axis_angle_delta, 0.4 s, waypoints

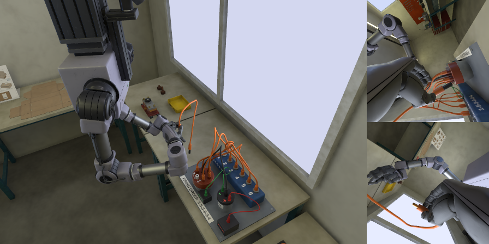R 297 1 1199, 47 88 -10, -88 47 2, 7, tips 14 34 124, 21 57 126, 5 55 126, -12 43 55, -28 40 51. L 301 111 984, 89 -43 -14, 38 89 -26, 30, tips 15 -24 124, 22 -69 125, 5 -69 126, -11 -40 66, -27 -37 59. Base. Camera 369 -908 1983, -4 77 -64, 100 0 -6

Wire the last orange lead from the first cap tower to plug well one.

right position: 0.0 0.0 0.0; rotation: 0.84 -0.45 0.29 0.1; gripper: 0.0; thumb: 0.4 2.7 -1.1; index: -0.1 -1.5 -0.6; middle: 0.0 -1.3 -0.7; ring: 0.0 0.0 0.0; little: 0.0 0.0 0.0
left position: 3.8 -1.6 -0.2; rotation: 0.31 0.44 0.84 0.5; thumb: 0.0 0.0 0.0; index: 0.0 0.0 0.0; middle: 0.0 0.0 0.0; ring: 0.0 0.0 0.0; little: 0.0 0.0 0.0
base: 0.0 0.0 0.0
